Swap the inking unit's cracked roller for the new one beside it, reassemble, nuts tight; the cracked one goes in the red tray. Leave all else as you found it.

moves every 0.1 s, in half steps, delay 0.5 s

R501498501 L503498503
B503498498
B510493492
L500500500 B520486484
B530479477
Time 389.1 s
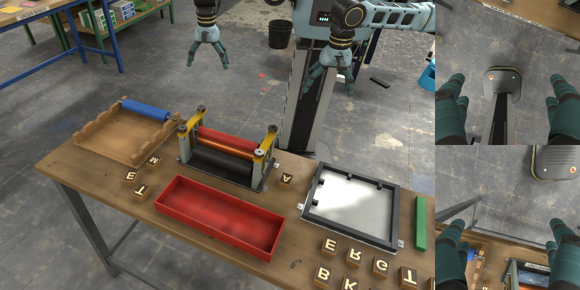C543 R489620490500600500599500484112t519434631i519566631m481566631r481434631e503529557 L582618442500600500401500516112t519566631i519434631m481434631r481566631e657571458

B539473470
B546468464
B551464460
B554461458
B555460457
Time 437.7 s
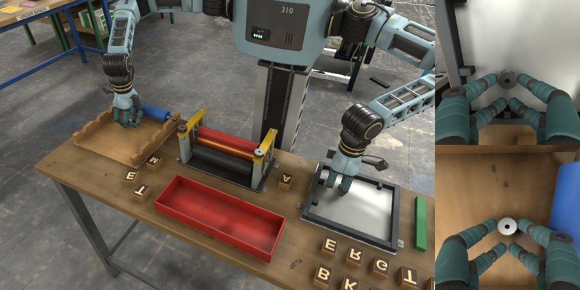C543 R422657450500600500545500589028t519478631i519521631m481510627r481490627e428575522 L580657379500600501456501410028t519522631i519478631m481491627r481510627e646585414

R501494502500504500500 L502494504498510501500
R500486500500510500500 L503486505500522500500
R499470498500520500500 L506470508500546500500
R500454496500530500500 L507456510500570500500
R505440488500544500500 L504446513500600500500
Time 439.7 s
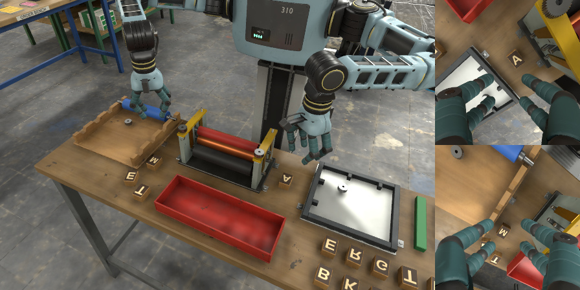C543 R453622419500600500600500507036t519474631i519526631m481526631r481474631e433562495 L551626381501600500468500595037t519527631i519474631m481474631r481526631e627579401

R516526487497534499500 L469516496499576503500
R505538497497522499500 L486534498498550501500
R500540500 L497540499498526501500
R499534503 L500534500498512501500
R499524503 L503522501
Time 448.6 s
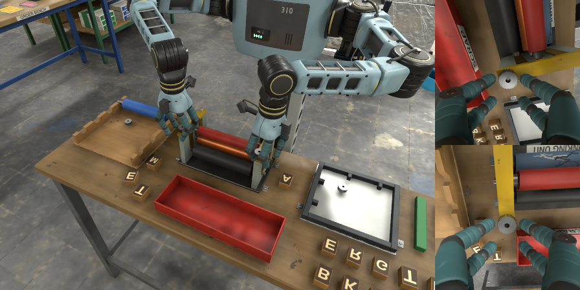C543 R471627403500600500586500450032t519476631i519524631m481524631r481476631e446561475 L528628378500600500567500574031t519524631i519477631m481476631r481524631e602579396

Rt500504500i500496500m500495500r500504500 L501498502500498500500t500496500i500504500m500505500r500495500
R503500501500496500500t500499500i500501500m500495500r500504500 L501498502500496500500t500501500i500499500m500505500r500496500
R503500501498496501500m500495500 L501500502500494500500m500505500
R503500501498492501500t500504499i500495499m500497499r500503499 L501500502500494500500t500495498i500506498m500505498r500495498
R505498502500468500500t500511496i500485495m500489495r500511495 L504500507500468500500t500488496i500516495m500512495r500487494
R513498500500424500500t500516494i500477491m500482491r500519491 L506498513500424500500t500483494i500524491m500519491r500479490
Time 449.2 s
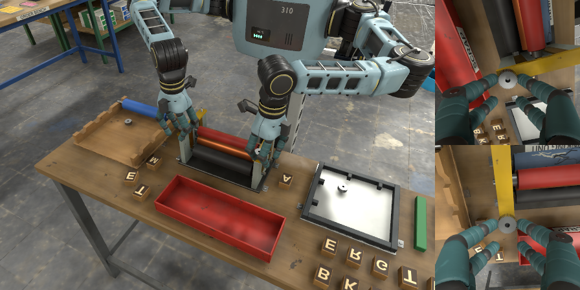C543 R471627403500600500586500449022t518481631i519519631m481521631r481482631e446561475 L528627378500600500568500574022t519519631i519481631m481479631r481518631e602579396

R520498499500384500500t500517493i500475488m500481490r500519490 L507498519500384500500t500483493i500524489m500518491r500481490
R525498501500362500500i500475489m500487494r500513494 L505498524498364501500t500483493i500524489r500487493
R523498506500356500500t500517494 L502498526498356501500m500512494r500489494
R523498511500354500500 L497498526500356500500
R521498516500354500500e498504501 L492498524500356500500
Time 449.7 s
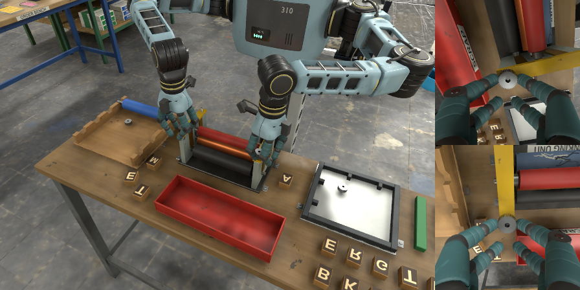C543 R471627403500600500589500455022t519481631i519519631m481514630r481488630e446561475 L528628379500600500563500578021t519519631i519482631m481487630r481511629e602579396

R516498519500354500500 L488498521500356500500
R513498522500354500500 L484498517500354500500e484498499
R508498525500354500500 L480498514500354500500
R504498525502354499500 L478498509500354500500
R499498525502354499500 L478498505500356500500
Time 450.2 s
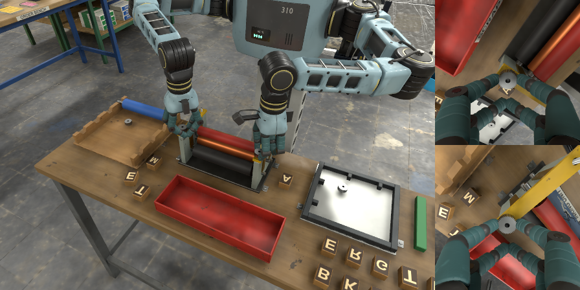C543 R475627403500600500589500546020t519482631i519518631m481507627r481495627e446564474 L529628383500600500474500597019t519518630i519483631m481493627r481504627e604580396

R494498523500354500500 L478498500500356500500
R489498523500354500500e486506516 L478498496498356501500
R485498519500354500500e488502515 L481498489498354501500
R481498516500354500500 L484498486498356501500
R479498511500354500500 L487498484500356500500
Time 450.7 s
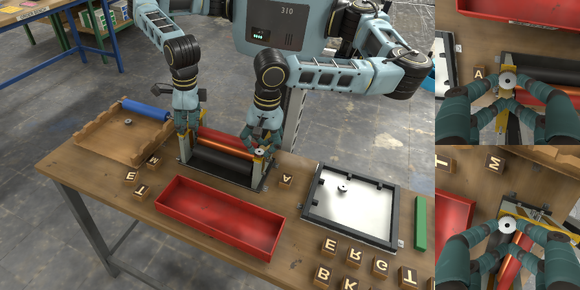C543 R478627407500600500502500600020t519482631i519518631m481507627r481495627e444565476 L526627386500600500403500524019t519518630i519482631m481493627r481504627e601581396

R479498506500354500500 L490498480500356500500
R478498500500354500500 L496498479500356500500
R479498495500354500500 L503498479500356500500
R480498492500354500500 L507498479499356498500
R484498486500354500500e505502493 L511498481499354498500
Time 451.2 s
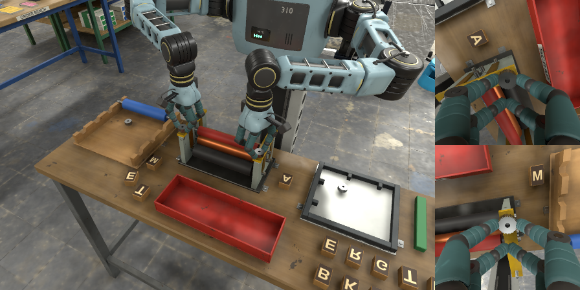C543 R475627411500600500413500549020t519482631i519518631m481507627r481495627e441566480 L521627385500600500432500427019t519517630i519482631m481493627r481504627e597581396

R487498484500354500500 L514498484499354498500
R492498479500354500500 L518498487498356501500
R496498484500380500500 L518498491498382501500
R499498489498424501500 L512498496500426500500
hold
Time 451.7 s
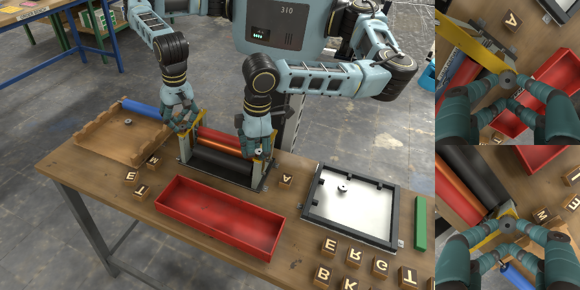C543 R471627411500600500416500446020t519482631i519518631m481507627r481495627e440569481 L520627380500600501531501405019t519518630i519482631m481493627r481504627e595582397

hold
hold
hold
R501498502500504500500t500508497i500487495m500494497r500506497 L501498502500504500500t500492497i500513495m500506497r500494497
R502498504500514500500t500501500i500501500m500501500r500501500 L499498503500514500500t500501500i500501500m500499500r500499500
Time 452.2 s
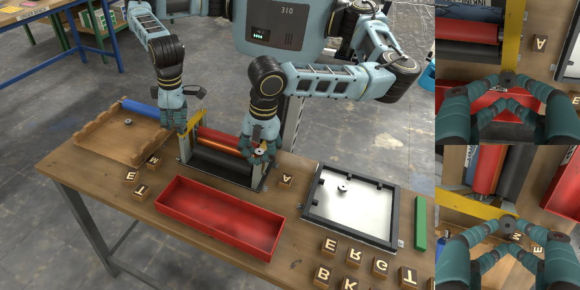C543 R468627408500600501493500400020t519482631i519518631m481507627r481495627e441570479 L523627377500600500595500468019t519518630i519482631m481493627r481504627e597583396

R503498510500554500500t500498500i500502500m500502500r500498500 L494498505500554500500t500502500i500498500m500498500r500502500
R506498517500598500500t500496500i500504500m500504500r500496500 L487498511498596501500t500504500i500496500m500496500r500504500
R509500522500632500500t500494500i500506500m500509502r500488502e494492510 L485498514498628501500t500505500i500494500m500491501r500512502
R513500522500644500500t500494500i500504500m500511503r500486503 L485498519500642500500t500506501i500494500m500489503r500514503
R516500519500646500500t500498500m500511503r500487503 L491498522500644500500t500502500i500497500m500490503r500513503
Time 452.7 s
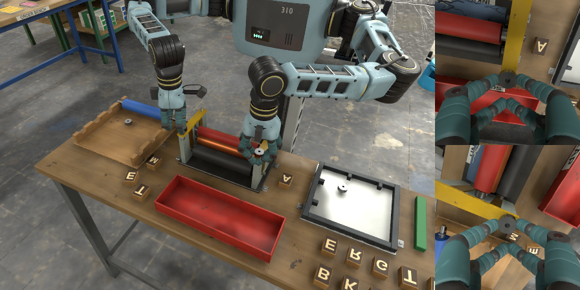C543 R468627407500600500497500400021t519482631i519518631m481507627r481495627e441570479 L523627377500600501596500471020t519518630i519482631m481493627r481504627e597583396

R521498514500646500500m500508502r500491502 L495500525500646500500m500492502r500509502
R523498511500646500500m500505501 L499500525500644500500t500499500i500501500m500495501r500506501
R525498505500648500500t500501500r500497501e507492492 L504500525500646500500r500504501
R525500501500648500500m500502500e510490488 L509498522500644500500
R524498495500646500500e514486484 L513498521500646500500
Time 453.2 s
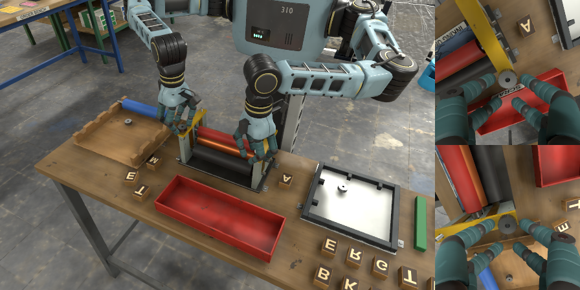C543 R470627411500600500428500431033t519475631i519524631m481517629r481484629e440568481 L520627379500600500549500413033t519525631i519475631m481483629r481516629e595582397

R522498491500646500500r500499500 L518498518500644500500
R518498487498646501500 L521500514500644500500
R514498484498646501500 L523498511500644500500
R511500481500648500500 L523498506500646500500
R505500479500646500500 L523498502500646500500
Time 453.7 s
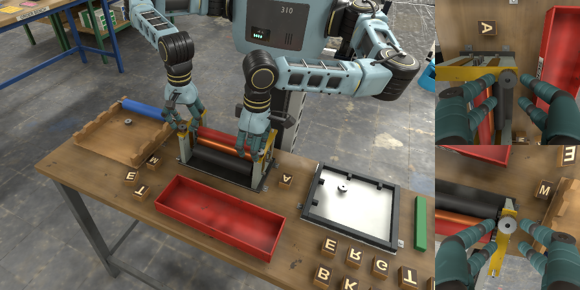C543 R475627412500600501405500532033t519476631i519524631m481523631r481477631e440567480 L521627384500600500447500415032t519524631i519476631m481477631r481523631e595581396

R500500478500648500500 L523500497500646500500
R495498480500646500500 L522500491500644500500
R491498482500646500500e515488486 L520498486500644500500
R486498485500646500500 L514498484500644500500
R482498487498646501500 L511498481500646500500
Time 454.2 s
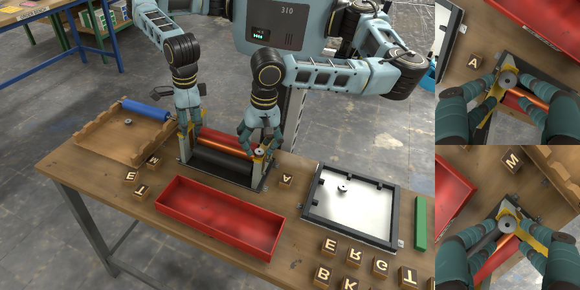C543 R478627408500600500483500599032t519476631i519524631m481524631r481476631e443565477 L525627386500600500400500506032t519524631i519476631m481477631r481524631e600581396

R480498492498646501500 L506500481500646500500
R479500497500646500500 L501500479500646500500
R479498502500646500500 L496500479500644500500
R478498505500640500500 L493498481500636500500
R485498505500600500500 L494498487500598500500
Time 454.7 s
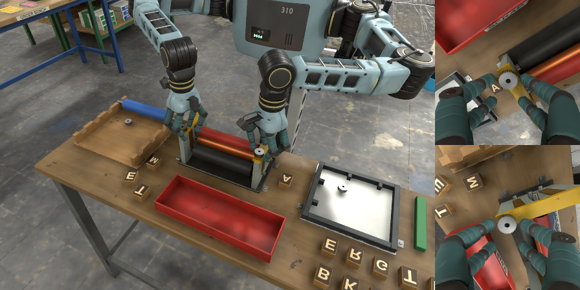C543 R476627403500600500579500561032t519476631i519524631m481524631r481476631e446564474 L529627383500600500458500591032t519524631i519476631m481477631r481524631e604580396

hold
hold
hold
hold
Rt500505500i500495500m500495500r500505500 Lt500494500i500505500m500505500r500494500
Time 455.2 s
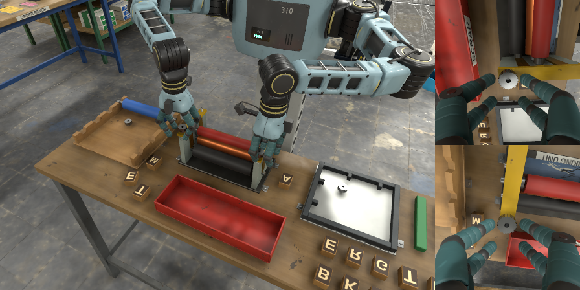C543 R471627403500600500592500461032t519476631i519524631m481524631r481476631e446562475 L528627379500600501557500582032t519524631i519476631m481477631r481524631e603580396

R499500503500498500500m500490500 Lt500490500m500509500r500490500
Rt500505500i500495500r500505500 L502498504500498500500t500495500i500505500m500504500r500495500
R501500502500496500500t500501500i500495500m500496500r500505500 L502498504500496500500t500501500i500505500m500504500r500495500
R503498501500494500500t500499500i500497500m500497500r500505500 L501500502498494501500t500498499i500501500m500501500r500499500
R504498500500484500500t500504498i500494498m500496498r500505498 L502500504500484500500t500492497i500510497m500509497r500491497
R509498500500446500500t500511496i500486495m500487495r500513495 L505500511500446500500t500485495i500518493m500517493r500483493
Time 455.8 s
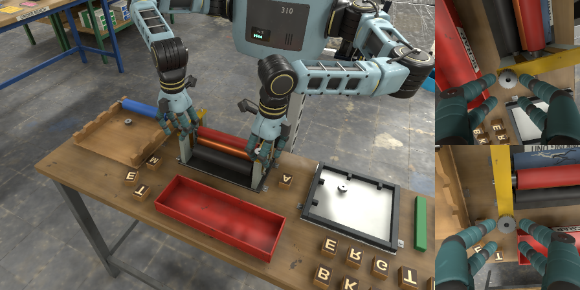C543 R471627403500600500586500449028t519478631i519522631m481522631r481478631e446562475 L528627378500600501568500574027t519521631i519478631m481479631r481521631e602580396

R515500499500402500500t500517493i500478490m500480490r500520490 L506498517500404500500t500481493i500524489m500522490r500478489
R522498500500370500500t500517494i500476489m500481491r500518491 L506498521499372498500t500483493m500516492
R524498504500358500500t500517494i500476489e505506493 L503498523500358500500t500483493i500524489m500512494r500488493e504498500
R522498509498356501500m500488494e503502496 L499498525500354500500r500488494
R522498513500354500500r500512494 L494498523500354500500
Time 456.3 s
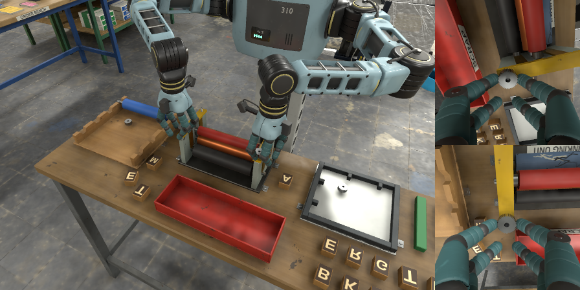C543 R471627403500600500589500455023t519480631i519519631m481513630r481485630e446562475 L528627379500600500563500578021t519519631i519481631m481487630r481512630e603580396

R518498518500354500500t500516494 L488498521500354500500
R515498521500354500500 L485498519500354500500
R510498524500354500500 L483498515500354500500
R506498526500354500500 L479498513500354500500
R499498525500354500500 L479498506500356500500
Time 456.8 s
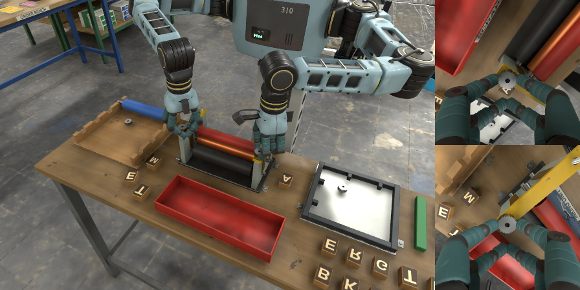C543 R475627403500600500589500546020t519482630i519518631m481505627r481493627e446563474 L529627383500600500475500597019t519517631i519482631m481494627r481505627e604580396

R495498525500354500500 L479498502500356500500
R489498523500354500500e486506516 L479498497499356498500
R488498520500354500500e488504515 L480498492499354498500
R484498517500354500500e488506515 L483498488497354499500
R481498512500354500500e490508512 L486498485498356501500
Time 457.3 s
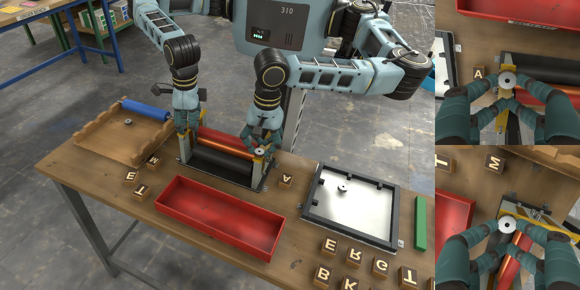C543 R478627407500600500501500600020t519482630i519518631m481504627r481493627e444565475 L526627386500600500403500524019t519517630i519482631m481494627r481505627e602581396

R479498508500354500500e493506508 L491498482498356501500
R479498502500354500500 L495498480500356500500
R479498497500354500500 L498498479500356500500
R481498494500354500500 L503498479500356500500
R483498488500354500500 L508498480498356501500
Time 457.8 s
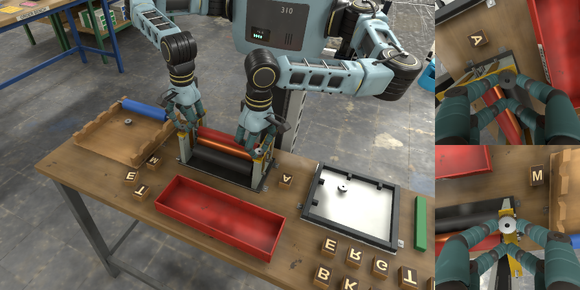C543 R475627411500600500413500549020t519482630i519518631m481504627r481493627e441566479 L521627385500600500432500427019t519517630i519482631m481494627r481505627e597581396

R486498485500354500500 L513498482500354500500
R489498483498354501500 L518498487500354500500
R493498481498360501500 L520498490500362500500
R498498487500400500500 L515498495499404498500
L508498498500448500500
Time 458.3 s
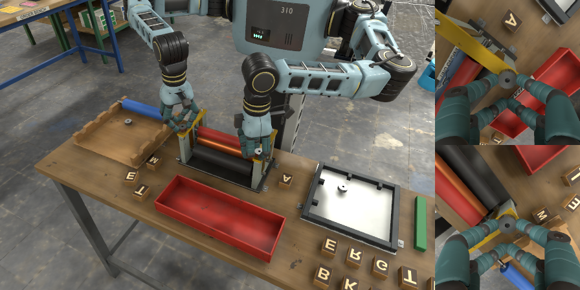C543 R470627411500600500416500446020t518482630i519518631m481504627r481493627e440568481 L520627380500600500531500405019t519517630i519482631m481494627r481505627e594582397

R502498499
L501498502500496500500
hold
Rt500512496i500481493m500491496r500509496 Lt500488496i500519492m500509496r500491495
R502498504500502500500t500504499i500494498m500497499r500503499 L499498503500504500500t500496499i500507498m500503499r500497499
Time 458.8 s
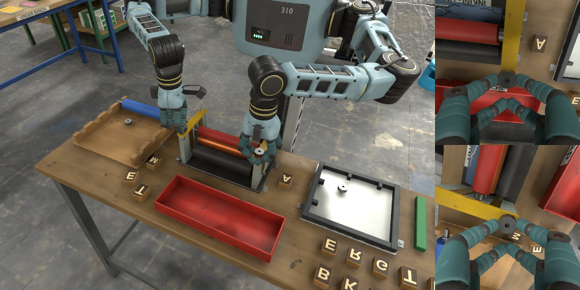C543 R468627408500600500494500400020t518482630i519518631m481504627r481493627e441570479 L523627377500600500595500468019t519517630i519482631m481494627r481505627e596583396

R502498504500514500500t500499500i500501500m500501500r500499500e501490502 L497498504500514500500t500501500i500499500m500499500r500501500
R503498510500554500500t500497500i500503500m500503500r500497500 L492498506500554500500t500503500i500497500m500497500r500503500
R506498517498598501500t500495500i500505500m500505500r500495500 L487498511500596500500t500504500i500495500m500495500r500505500
R509500522500630500500t500494500i500506500m500513502r500489502 L485498514500628500500t500506500i500494500m500489502r500512502
R512500523500642500500t500496500i500503500m500514503r500488503 L487498518500642500500i500497500m500488503r500513503
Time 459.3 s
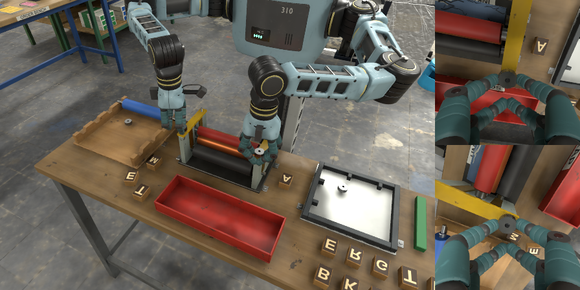C543 R468627407500600500497500400020t518482630i519518631m481505627r481493627e441570479 L523627377500600500596500472020t519518631i519482631m481494627r481505627e597583397

R516500519500646500500t500499500m500512503r500490503 L491498522500644500500t500501500m500489503r500512503
R521498514500646500500m500508502r500493502 L495500525500646500500m500492502
R522498509500648500500 L499500525501644502500r500505501
R525498505500648500500e507490492 L504500525501646502500
R525500501500648500500e510490488 L509498522501644502500
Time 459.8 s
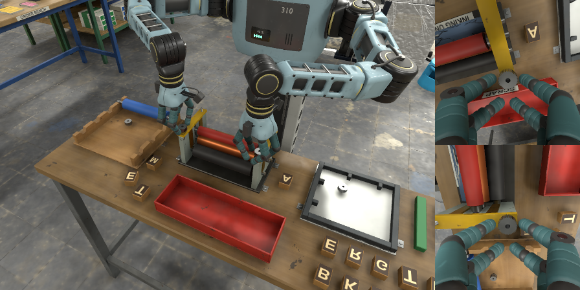C543 R469627410500600500444500417032t518476631i519524631m481513628r481485629e440569480 L521627379500600500566500425031t519524631i519476631m481486628r481513628e595583397

R525498496500646500500r500499500e512490485 L515498521500646500500
R522498491500646500500m500501500e515492481 L518498518500644500500
R518498487500646500500e517490480 L521498514500646500500
R513500482500646500500 L521500510500644500500
R510500479500646500500 L523500506500644500500
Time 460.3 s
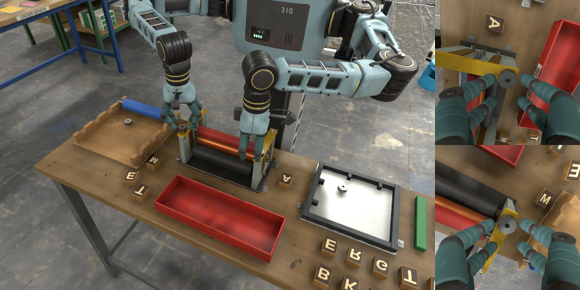C543 R474627412500600500401500511033t518475631i519524631m481523631r481477631e440568481 L520627383500600500466500406032t519524631i519476631m481477631r481523631e595582397

R505498479500646500500 L523498502500644500500
R501498479500648500500 L525498496500646500500
R495498480500646500500 L522498491500646500500e518492500
R491498482500646500500 L520500486500646500500e513492500
R486498485501646502500 L514498484500644500500e509492500
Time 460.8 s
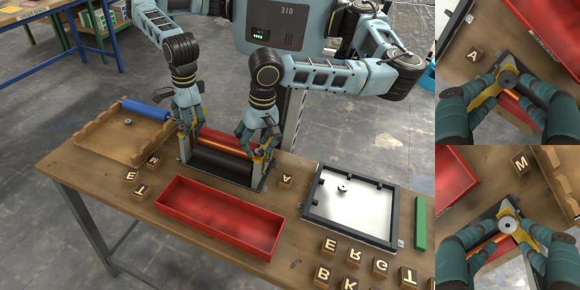C543 R477627409500600500462500593033t518475631i519524631m481524631r481476631e443565478 L524627386500600500401500485032t519524631i519476631m481477631r481524631e599581396

R483500488501646502500 L511500481500644500500e504496500
R480500492498646501500 L506498481500644500500e500498500
R478498496498648501500 L501498479500646500500e493494499
R477498503500648500500 L495498480500646500500
R479498506500640500500 L491500482500638500500
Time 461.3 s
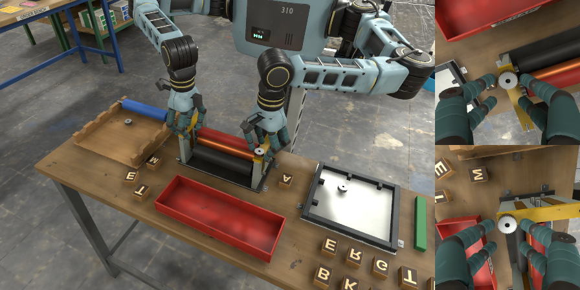C543 R477627404501600500564500577033t518475631i519524631m481524631r481476631e445564474 L528627384500600500440500580032t519524631i519476631m481477631r481524631e603580396

R485498505500598500500 L494498487500598500500
R493500504500552500500
hold
hold
hold
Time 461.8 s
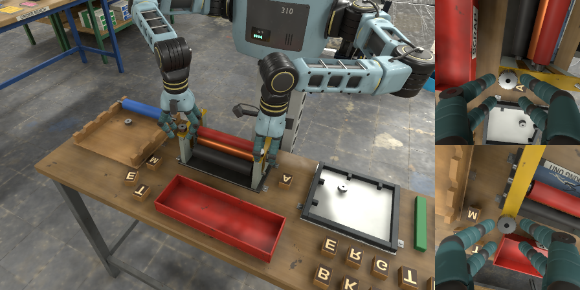C543 R472627403500600500598500479033t518475631i519524631m481524631r481476631e446563474 L529627380500600500541500591032t519524631i519476631m481477631r481524631e604579396

R502498504500498500500t500505500i500495500m500495500r500505500 Lt500494500i500505500m500505500r500495500
R502498504500496500500t500510500m500490500 L502500504500498500500t500490500m500509500r500490500
Ri500495500m500494500r500505500 Lt500495500i500505500m500504500r500495500
R501500502500496500500t500499500i500495500m500496500r500505500 L502500504500496500500t500501500i500505500m500504500r500495500
R503500501500494500500i500499500m500497500r500505500 L501500502500494500500t500496499i500505499m500503499r500497499
R504500500500484500500t500504499i500495499m500497499r500503499 L502500504500484500500t500489496i500514495m500513495r500488495
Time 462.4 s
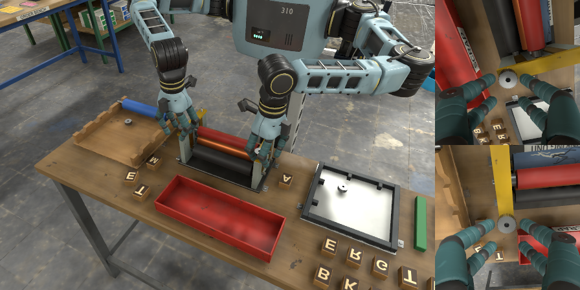C543 R471627403500600500586500448033t518475631i519524631m481524631r481476631e446562475 L528627378500600500568500574032t519524631i519476631m481477631r481524631e602579396

R509498500500446500500t500512497i500487496m500488496r500511496e506496495 L504498509500446500500t500483493i500521491m500520491r500480491
R515498499500404500500t500515495i500482492m500485493r500515493e507502492 L506498517500404500500t500482492i500524489m500520490r500480490
R522498500500370500500t500511497i500484494m500489496r500510496e508506489 L506498521500372500500m500512494r500487494
R524498504500358500500t500512496i500482493m500493497r500507497e504512491 L505498522498358501500t500484494
R524498508500354500500t500514495i500481492m500493497r500507497e502512495 L498498523500354500500r500490495
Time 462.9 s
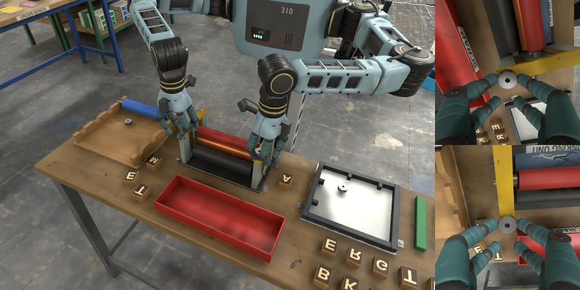C543 R471627403500600500587500451024t518479631i519520632m481516631r481483631e446562475 L528627379500600500566500575023t519520631i519481631m481483631r481516631e603579396

R521498512500354500500t500516494i500479490m500491495r500509495e498508501 L494498523500354500500
R520498517500354500500t500517493i500476489m500489494r500511494 L490498521500354500500
R514498520499354498500 L487498518500354500500
R512498523499354498500 L483498515500354500500
R506498526500354500500 L479498513500354500500
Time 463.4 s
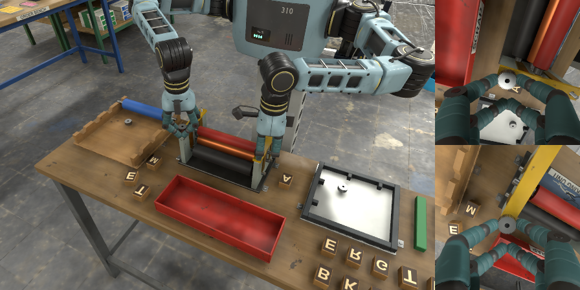C543 R474627403500600500599500515021t519481631i519518631m481506627r481493627e446563474 L529627381500600500507500600019t519517630i519482631m481494626r481505627e604579396

R502498526500354500500 L479498506500354500500
R496498524500354500500 L479498502500356500500
R491498522500354500500 L479498497500356500500
R488498520500354500500e488504515 L480498492498356501500
R484498517500354500500e489500514 L483498488497354499500
